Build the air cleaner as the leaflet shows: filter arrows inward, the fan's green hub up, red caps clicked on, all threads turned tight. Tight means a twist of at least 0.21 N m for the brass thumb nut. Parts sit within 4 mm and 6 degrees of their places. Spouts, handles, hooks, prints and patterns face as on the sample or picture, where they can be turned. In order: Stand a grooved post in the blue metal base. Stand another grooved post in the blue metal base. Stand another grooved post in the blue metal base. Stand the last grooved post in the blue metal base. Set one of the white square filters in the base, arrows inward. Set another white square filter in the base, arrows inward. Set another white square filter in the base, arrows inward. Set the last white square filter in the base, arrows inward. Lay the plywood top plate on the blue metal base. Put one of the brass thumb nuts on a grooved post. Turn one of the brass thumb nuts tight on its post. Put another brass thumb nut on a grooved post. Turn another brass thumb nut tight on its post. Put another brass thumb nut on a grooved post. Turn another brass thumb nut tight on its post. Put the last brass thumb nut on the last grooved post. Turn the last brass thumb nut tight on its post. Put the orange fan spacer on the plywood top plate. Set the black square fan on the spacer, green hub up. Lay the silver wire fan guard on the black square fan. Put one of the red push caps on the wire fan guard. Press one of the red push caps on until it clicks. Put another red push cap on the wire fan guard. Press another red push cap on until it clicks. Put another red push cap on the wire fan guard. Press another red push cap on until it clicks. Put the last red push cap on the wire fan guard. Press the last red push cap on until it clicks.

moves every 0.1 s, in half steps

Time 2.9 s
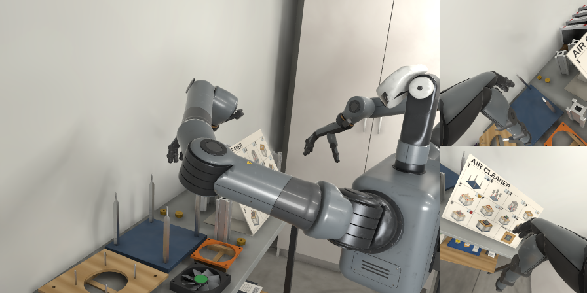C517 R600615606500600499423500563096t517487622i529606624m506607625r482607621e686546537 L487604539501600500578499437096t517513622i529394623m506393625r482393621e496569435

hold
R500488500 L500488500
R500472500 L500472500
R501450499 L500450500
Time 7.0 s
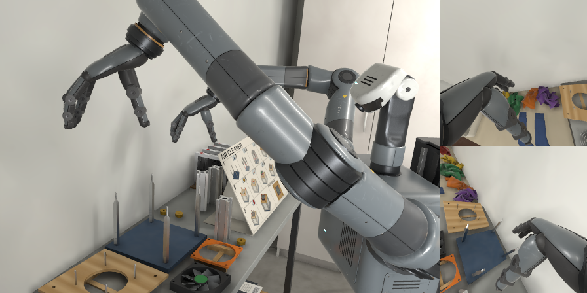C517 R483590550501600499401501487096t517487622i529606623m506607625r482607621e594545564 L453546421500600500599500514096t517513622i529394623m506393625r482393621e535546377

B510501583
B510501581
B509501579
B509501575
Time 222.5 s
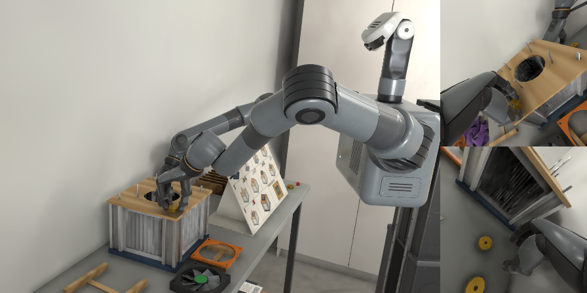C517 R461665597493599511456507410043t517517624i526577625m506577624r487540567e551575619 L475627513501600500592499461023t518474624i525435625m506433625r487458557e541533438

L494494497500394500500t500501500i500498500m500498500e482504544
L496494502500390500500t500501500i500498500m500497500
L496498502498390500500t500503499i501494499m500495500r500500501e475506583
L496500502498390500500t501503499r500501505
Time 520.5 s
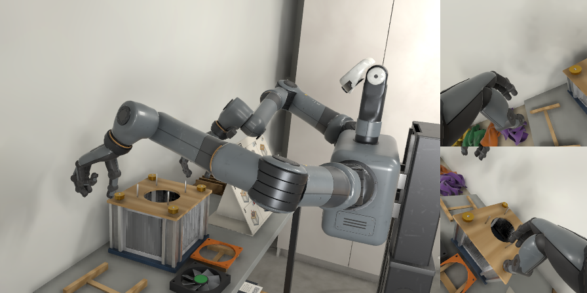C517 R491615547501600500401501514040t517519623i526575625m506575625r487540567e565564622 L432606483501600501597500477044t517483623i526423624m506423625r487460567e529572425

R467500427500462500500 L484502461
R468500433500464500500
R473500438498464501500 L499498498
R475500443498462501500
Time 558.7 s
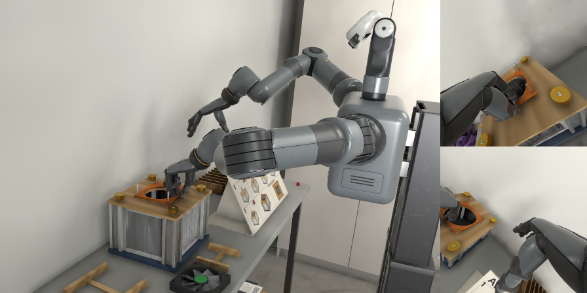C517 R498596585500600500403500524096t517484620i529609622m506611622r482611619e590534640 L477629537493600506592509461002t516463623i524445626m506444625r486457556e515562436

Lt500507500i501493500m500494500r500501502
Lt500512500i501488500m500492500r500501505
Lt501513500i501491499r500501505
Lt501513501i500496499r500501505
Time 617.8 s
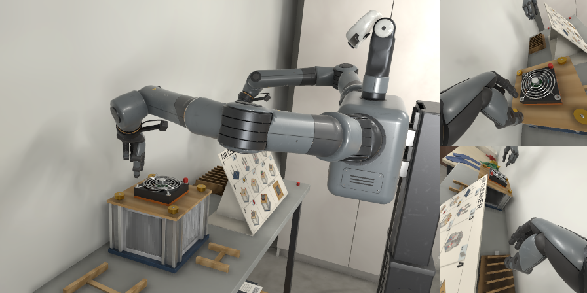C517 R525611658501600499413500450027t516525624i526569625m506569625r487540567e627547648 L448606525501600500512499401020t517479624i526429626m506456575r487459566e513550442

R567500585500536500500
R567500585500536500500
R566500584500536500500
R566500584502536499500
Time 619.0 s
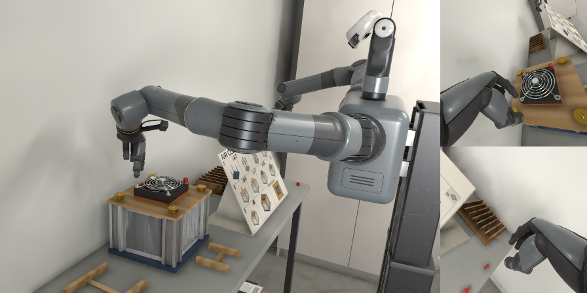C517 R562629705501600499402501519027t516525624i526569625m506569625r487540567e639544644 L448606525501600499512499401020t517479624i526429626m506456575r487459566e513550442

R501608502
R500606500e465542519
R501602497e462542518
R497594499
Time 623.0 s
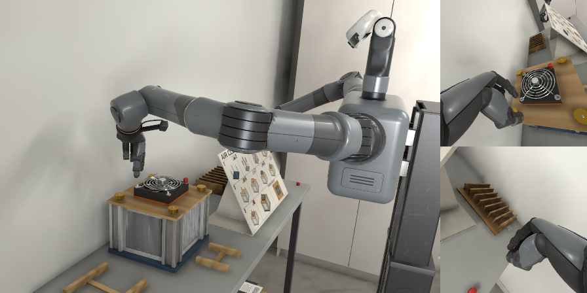C517 R562650705500600500401501516005t517535623i524555624m506558624r487541557e633555648 L448606525501600499512499401020t517479624i526429626m506456575r487459566e513550442

R486400489498494501500t501513496i499493498r500502499
R473410475500494500500t502515495i499492497m500491496
R453430456500492500500t501514495i499493497m500492496
R438454439499492498500t501512496i500495498m500493497
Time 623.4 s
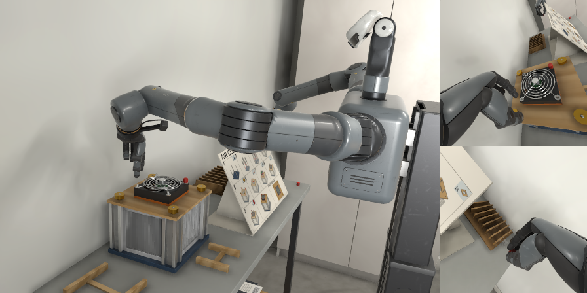C517 R556634700500600500401500512005t517535623i524554624m506558624r486543556e637546645 L448606525501600499512499401020t517479624i526429626m506456575r487459566e513550442

R427478431499492498500
R424494428498492501500
R424500428499492503500
R425502430501494502500
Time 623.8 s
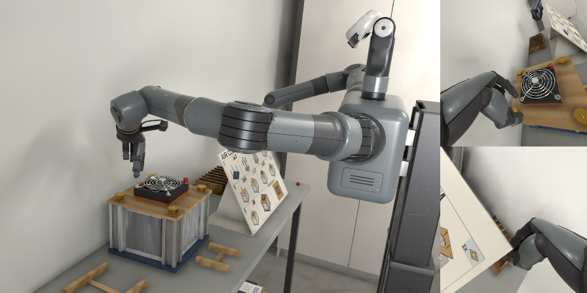C517 R538631683501600499400501505005t517535623i524555624m506558624r486543556e635547646 L448606525501600499512499401020t517479624i526429626m506456575r487459566e513550442

R424500428500494500500
R424498428500494500500
R425500427500492500500
R424500428499492503500
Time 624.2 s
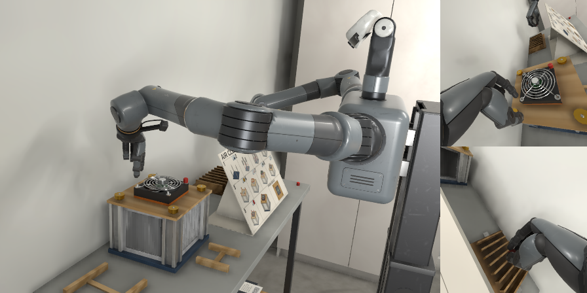C517 R521631667501600499400501500005t517535623i524555624m506558624r486543556e629553649 L448606525501600499512499401020t517479624i526429626m506456575r487459566e513550442

R424500428499494503500
R425500427500494500500
R427500426500494500500
R429498425500494500500
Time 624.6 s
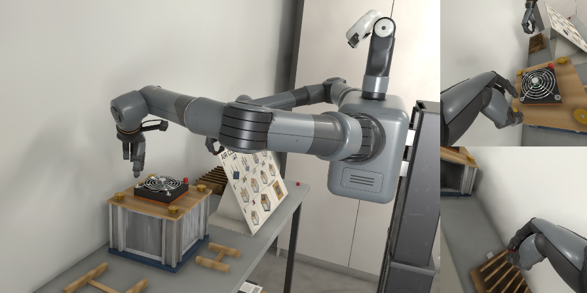C517 R505631651501600499400501495005t517535623i524555624m506558624r486543556e618561651 L448606525501600499512499401020t517479624i526429626m506456575r487459566e513550442

R434494421500492500500e442524499
R438490416501492502500e445518495
R444486414501494502500e446516493
R448486409500494500500
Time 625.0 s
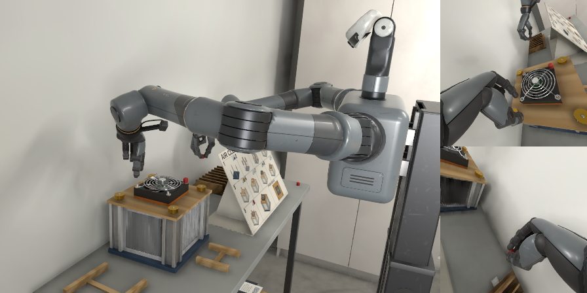C517 R492628632501600499401501490005t517535623i524555624m506558624r486543556e605566650 L448606525501600499512499401020t517479624i526429626m506456575r487459566e513550442

R454482407500492500500
R458482407501492502500
R458480407499494503500
R458480407498494501500
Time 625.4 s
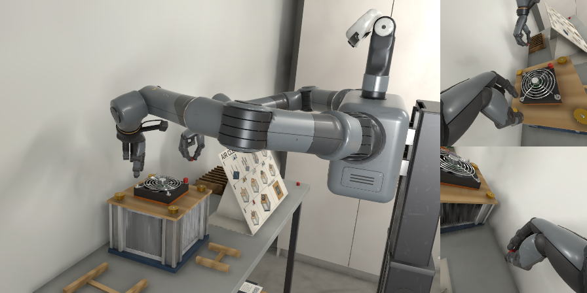C517 R482624612500600499401500485005t517535623i524555624m506558624r486543556e593570646 L448606525501600499512499401020t517479624i526429626m506456575r487459566e513550442

R458478407500494500500
R458480407500494500500e434504469
R459480404500492500500e435496466
R458480407500492500500
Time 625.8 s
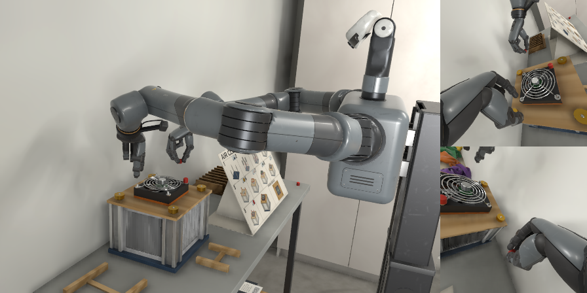C517 R473620591501600500402501479005t517535623i524555624m506558624r486543556e579571640 L448606525501600499512499401020t517479624i526429626m506456575r487459566e513550442

R458478407500494500500
R458478407501494502500
R460480406499492503500
R461480408498492501500
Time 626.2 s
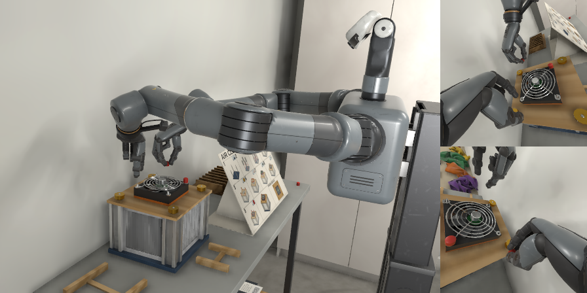C517 R464616571500600499403500474005t517535623i524555624m506558624r486543556e565571629 L448606525501600499512499401020t517479624i526429626m506456575r487459566e513551442

R463482418500490500500
R471488434501488502500e456488450
R485500463501490502500
R495510489498492501500
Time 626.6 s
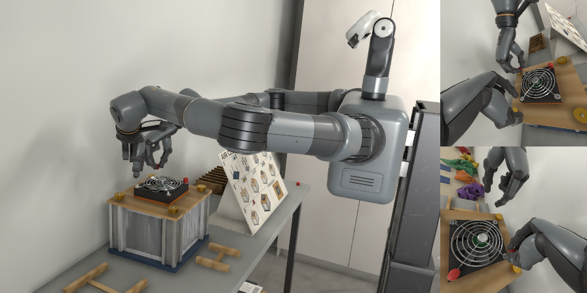C517 R458614559501600500405501468005t517535623i524555624m506558624r486543556e556570619 L448606525501600500512499401020t517479624i526429626m506456575r487459566e513550442

hold
R502502504
hold
hold
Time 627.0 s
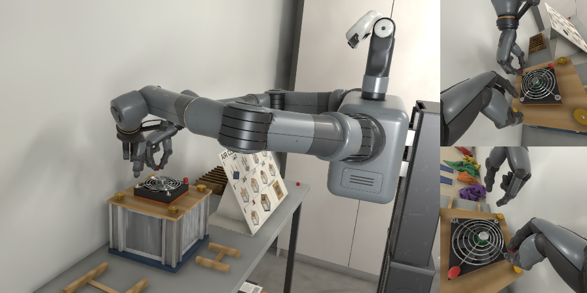C517 R458615559500600499406500466005t517535623i524555624m506558624r486543556e556570619 L448606525501600499512499401020t517479624i526429626m506456575r487459566e513550442

hold
hold
R500508500
R500516500502500499500
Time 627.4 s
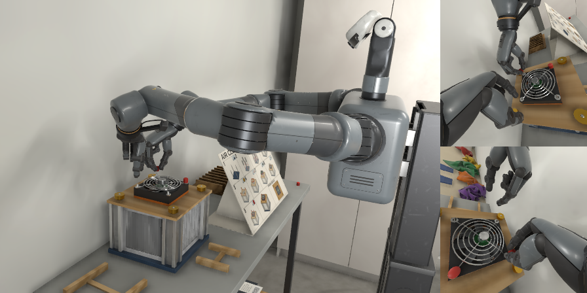C517 R458616559500600499406500466005t517535623i524555624m506558624r486543556e556571619 L448606525501600499512499401020t517479624i526429626m506456575r487459566e513550442

R500518500
R500514500
hold
hold
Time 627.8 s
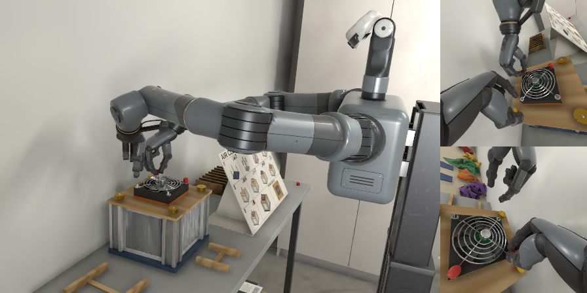C517 R458619559501600500406501466005t517535623i524555624m506558624r486543556e556572618 L448606525501600499512499401020t517479624i526429626m506456575r487459566e513550442

hold
R500502500
R500504500
hold
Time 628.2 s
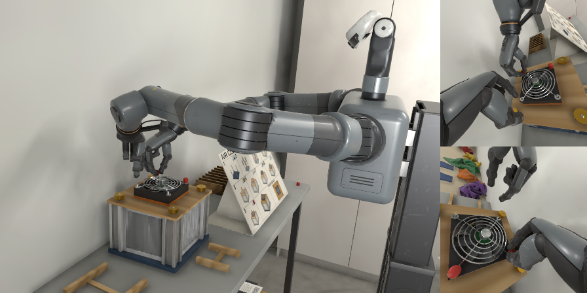C517 R458619559501600500406501466005t517535623i524555624m506558624r486543556e556572618 L448606525501600499512499401020t517479624i526429626m506456575r487459566e513550442

hold
hold
Rt500506498i500498499m500496498
Rt500499500i500499500m500499500
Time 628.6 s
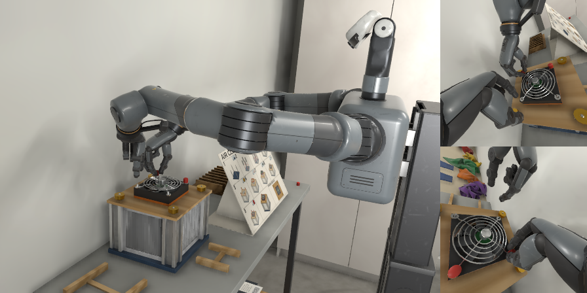C517 R458619559501600500406501466006t517534623i524555625m506559625r486543556e556572618 L448606525501600499512499401020t517479624i526429626m506456575r487459566e513550442

Ri500501500m500501500
Rt500499500i500502500m500502500
Rt500499500i500502500m500503500
Rt500498500i500503500m500503500
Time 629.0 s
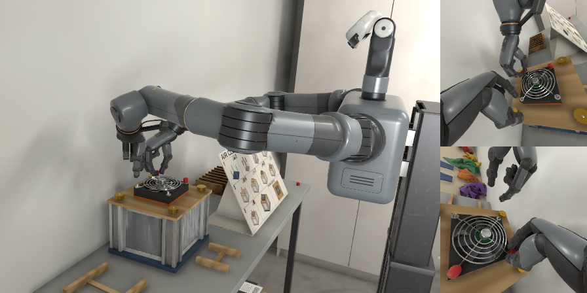C517 R458619559501600500406501466010t517532623i524557625m506561625r486543556e556572618 L448606525501600499512499401020t517479624i526429626m506456575r487459566e513550442

Rt500492500i501511500m500507500r500498504
Rt500494500i501510500r500497506
Rt500496500i501507500m500504500r500498507
Rr500499506
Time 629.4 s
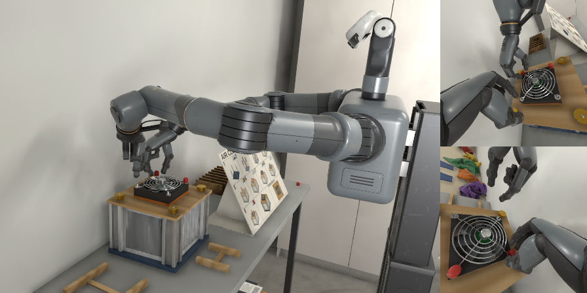C517 R458619559501600500406501466024t517526623i525567625m506567625r487540562e556572618 L448606525501600499512499401020t517479624i526429626m506456575r487459566e513550442

Rr500500505
hold
R500496500
R500488500
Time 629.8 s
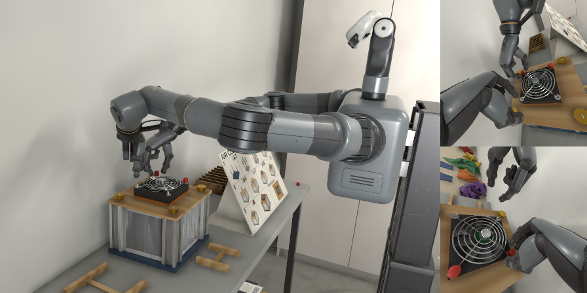C517 R458619559501600500406501466024t517526623i525567625m506567625r487540566e556572618 L448606525501600499512499401020t517479624i526429626m506456575r487459566e513550442

R500482500
R502482499
R502486499
hold
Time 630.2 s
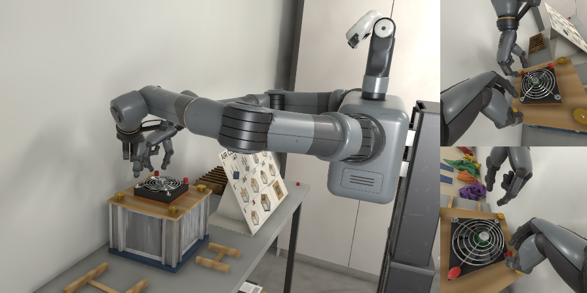C517 R458615559501600500406501466024t517526623i525567625m506567625r487540566e556571618 L448606525501600499512499401020t517479624i526429626m506456575r487459566e513550442

hold
hold
Rt500504500i500495500m500495500
hold
Rt500504500i499495500m500494500
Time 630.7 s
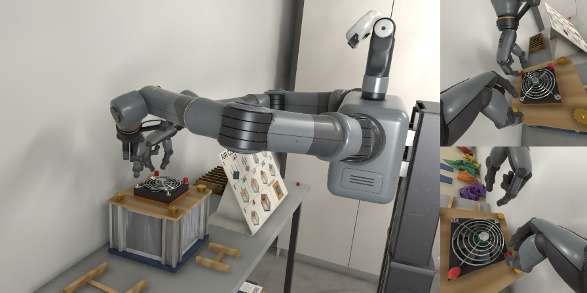C517 R458615559501600500406501466017t517529623i525563625m506563625r487540566e556571618 L448606525501600499512499401020t517479624i526429626m506456575r487459566e513550442

Rt500504500i499494500m500494500
Ri499495500m500494500
Rt500503501i499494500m500494500
Rt500504501i499494500m500494500
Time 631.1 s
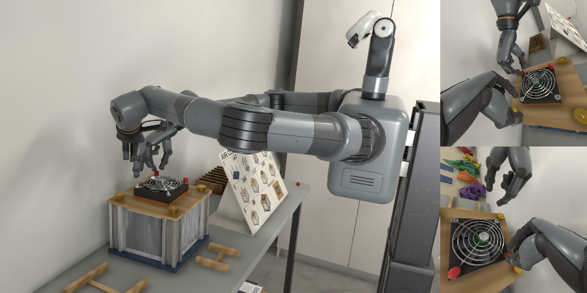C517 R458615559501600500406501466007t517533624i524557625m506556625r487540566e556571618 L448606525501600499512499401020t517479624i526429626m506456575r487459566e513550442

Rt500504500i499494500m500494500
Rt500506500
Rt500507499
hold
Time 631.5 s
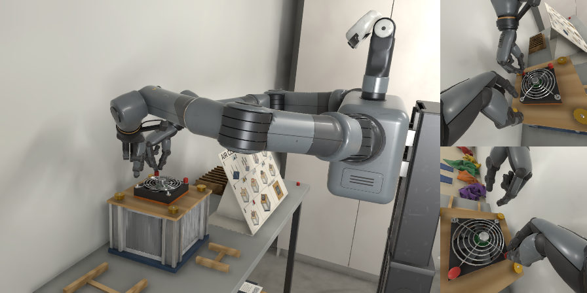C517 R458615559501600500406501466000t517538624i524552625m506551625r487540566e556571618 L448606525501600499512499401020t517479624i526429626m506456575r487459566e513550442

Rt500504499i500497499m500498499
Rt501513495i499492497m500493496r500500498
Rt503524489i499486494m500488493r500500497
R500504500t502518492i499490495m500492495
R500514500t502509497i500494498m500497499r500500497
R500522500t501500500i500499500m500501501r500500497
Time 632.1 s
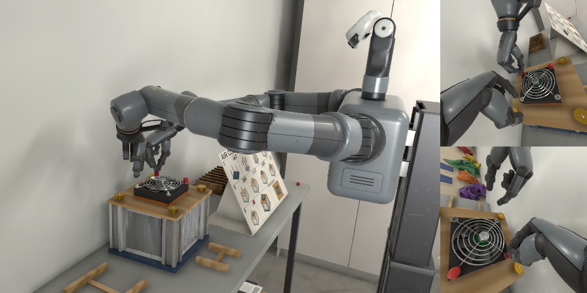C517 R458617559501600500406501466000t516543622i524551625m506548623r487540563e556571618 L448606525501600499512499401020t517479624i526429626m506456575r487459566e513550442

R500522500m500502501
R503530501t501512495i499492497m500497499r500501497
R501536502t503524488i499486493m500492495
R501538502t503524489i499485494m500491496
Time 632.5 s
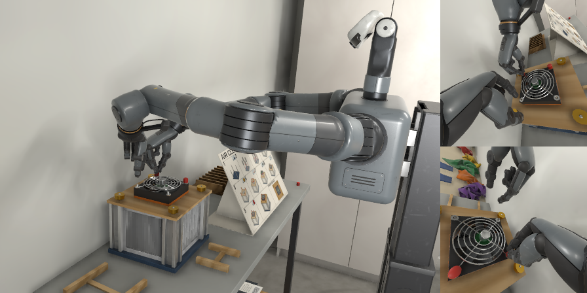C517 R458618559499600500406499466000t517542622i524551625m506546621r487541560e556572618 L449606525501600500512499401020t517479624i526429626m506456575r487459566e513550442

R498536501t503520492i499488495m500493498r500501499
R496528502t503520492i499487495
R498514501t503521491m500494497
R499502503t503522490i499486494m500494497
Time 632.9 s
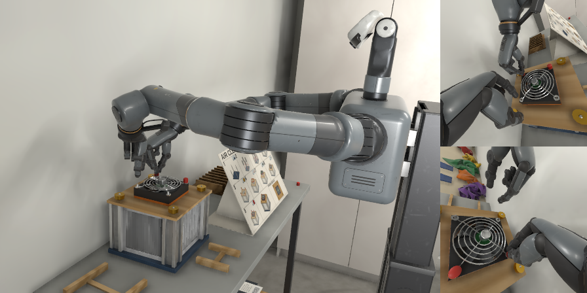C517 R458618559500600500406500466000t517542623i524550625m506545622r487542559e556572618 L449606525501600499512499401020t517479624i526429626m506456575r487459566e513551442

R498490501t504523489m500493496
R500486500t504524489m500492496r500500499
Ri499487493m500493495
R503496501
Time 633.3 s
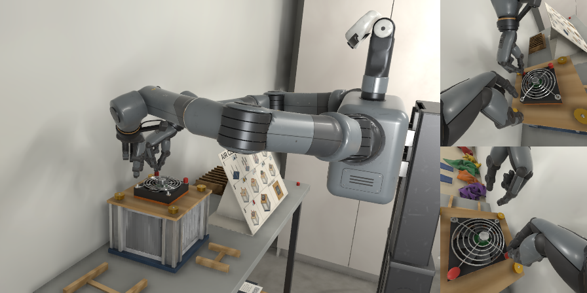C517 R458616559501600500406501466000t517543622i524550625m506546622r487542558e556571618 L448606525501600499512499401020t517479624i526429626m506456575r487459566e513551442

hold
R500500500t504526487i499485493m500491495
Rt504522489i499487494m500494496
Rt502507496i500500499m500504500r500499504
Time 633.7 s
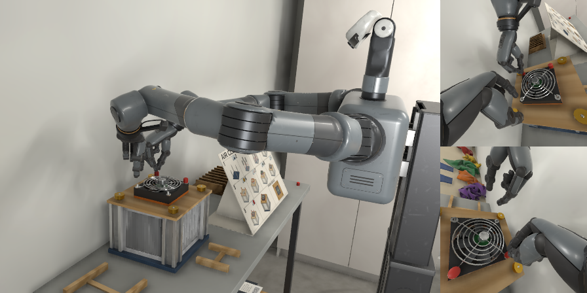C517 R458616559501600500406501466000t517544622i524552625m506546622r487542558e556571618 L448606525501600499512499401020t517479624i526429626m506456575r487459566e513550442

Rt500489501i501510501m500516502r500499505
Rt499481502i501515501m500520503r500499505
Rt499482502i501512501r500499505
Ri501508500m500508501r500499504
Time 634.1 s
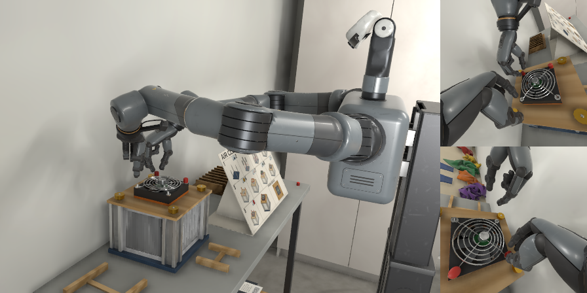C517 R458616559501600500406501466013t517533623i525563626m506563625r487541563e556571618 L448606525501600499512499401020t517479624i526429626m506456575r487459566e513550442

Rt500496500i500503499
Rt501500500i500501499
Rr500500501
hold
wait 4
